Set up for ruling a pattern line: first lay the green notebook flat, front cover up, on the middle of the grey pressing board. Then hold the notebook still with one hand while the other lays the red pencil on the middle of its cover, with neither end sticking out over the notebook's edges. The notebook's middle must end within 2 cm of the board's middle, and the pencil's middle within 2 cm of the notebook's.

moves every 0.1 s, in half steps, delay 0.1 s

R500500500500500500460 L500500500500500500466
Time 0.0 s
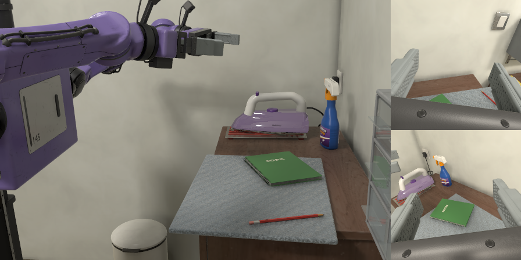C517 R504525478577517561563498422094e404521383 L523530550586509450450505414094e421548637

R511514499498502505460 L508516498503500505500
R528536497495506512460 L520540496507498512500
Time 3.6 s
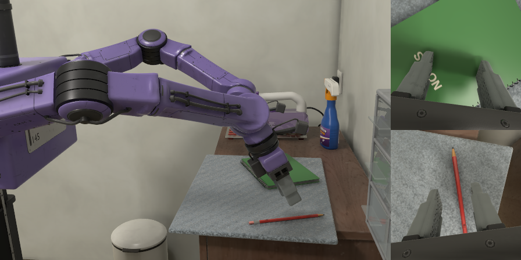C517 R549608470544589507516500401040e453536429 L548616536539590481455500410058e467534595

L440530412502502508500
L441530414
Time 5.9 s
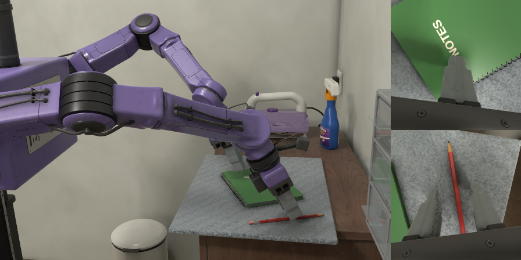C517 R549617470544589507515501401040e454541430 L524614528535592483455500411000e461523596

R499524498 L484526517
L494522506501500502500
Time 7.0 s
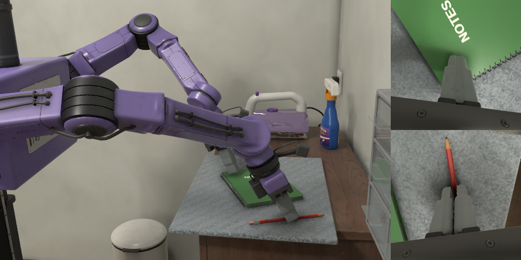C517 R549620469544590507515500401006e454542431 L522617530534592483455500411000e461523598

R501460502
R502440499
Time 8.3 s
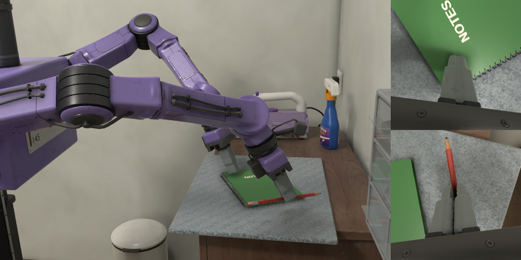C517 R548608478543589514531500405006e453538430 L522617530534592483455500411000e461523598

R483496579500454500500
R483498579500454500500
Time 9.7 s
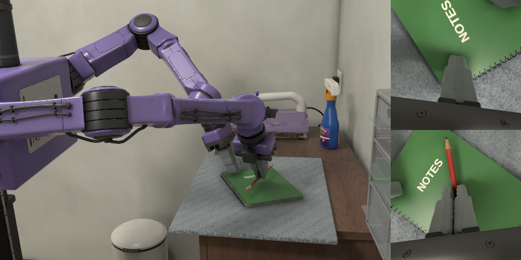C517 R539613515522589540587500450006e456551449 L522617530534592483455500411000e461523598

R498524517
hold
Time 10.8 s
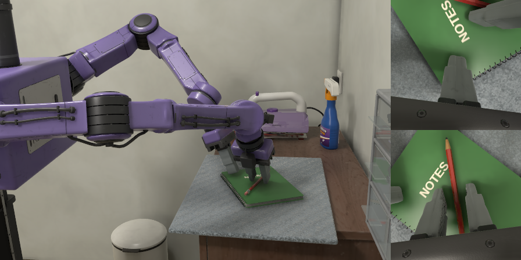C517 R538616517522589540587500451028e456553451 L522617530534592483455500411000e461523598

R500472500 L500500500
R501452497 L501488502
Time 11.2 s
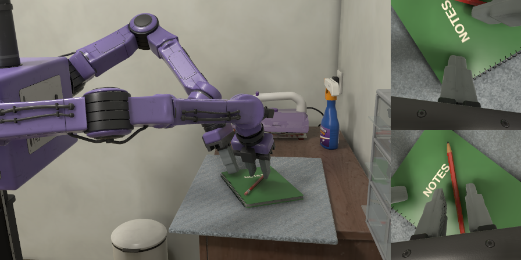C517 R539610517522589540587500451036e456549450 L523615530534593483455500411000e460523598

R485390472500500500540e495426460 L490422519500500500540
R479388457500500500528e489422445 L478406539500500500540
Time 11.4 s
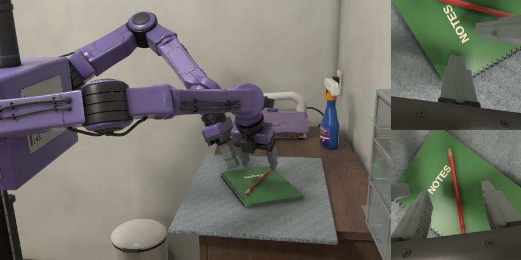C517 R537599514523589540587500451090e456543447 L522608532534593483455500411000e458521600

R475400452 L465404566500500500540
R477418453 L454414588500500500540
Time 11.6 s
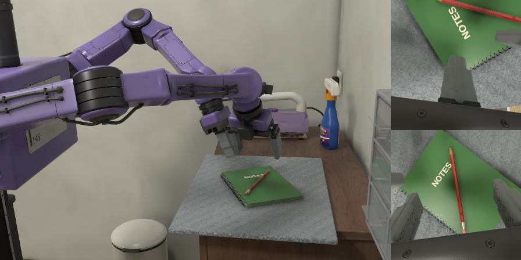C517 R536592511523589540587500451094e455537442 L520601536534592483455500411000e453518606

R481444465 L450434594501500502540
R489468479 L454454588501500502540
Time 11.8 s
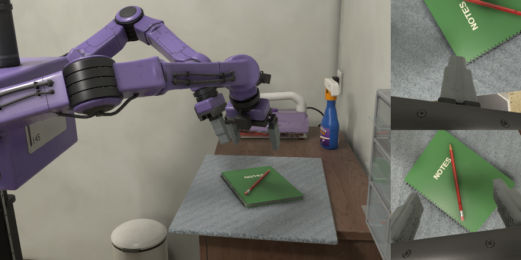C517 R534587508523589540587500451094e453533437 L516595544534592483455500411006e445518614

L466474563501500502540
L481488537501500502540
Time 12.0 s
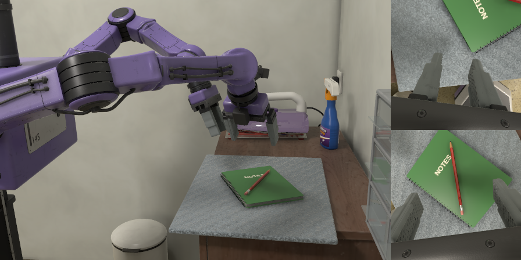C517 R533585507523589540587500451094e453532436 L512592550534592483455500411046e439519619

L492496515501500502540
L497500504501500502519
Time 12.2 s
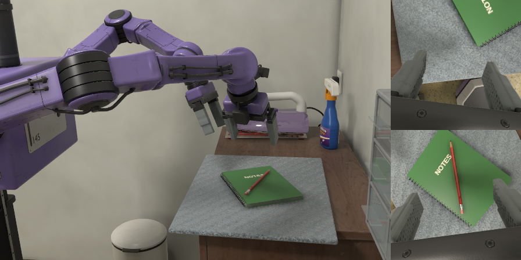C517 R533585507523589540587500451094e453532436 L512592552534593483455500411094e438520621

hold
hold
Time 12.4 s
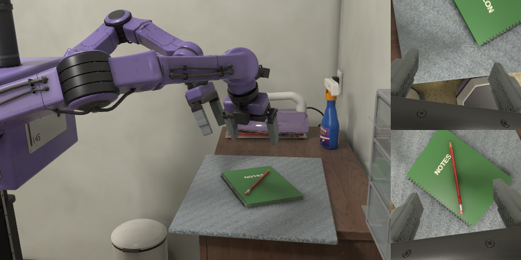C517 R533585506522589540587500451094e453532436 L511592552534593483455500411094e438520621

hold
hold
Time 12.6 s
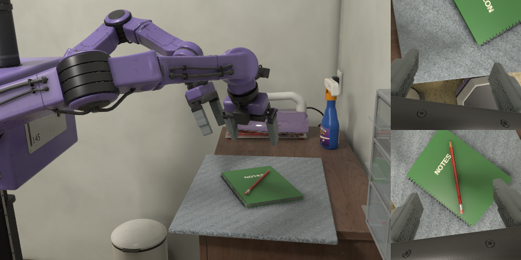C517 R533585507522589540587500451094e453532436 L511592552534593483455500411094e438520621

hold
hold
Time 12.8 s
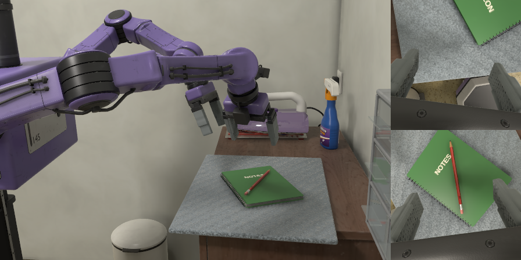C517 R533585507522589540587500451094e453532436 L511592552533593483455500411094e438520621

hold
hold
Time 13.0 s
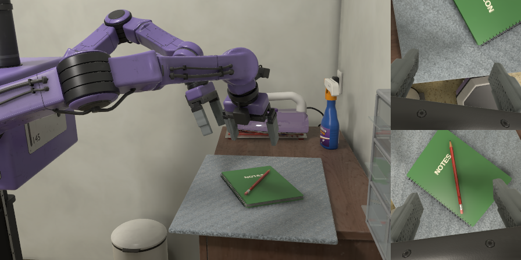C517 R533585507522589540587500451094e453532436 L511592552533593483455500411094e438520621

done
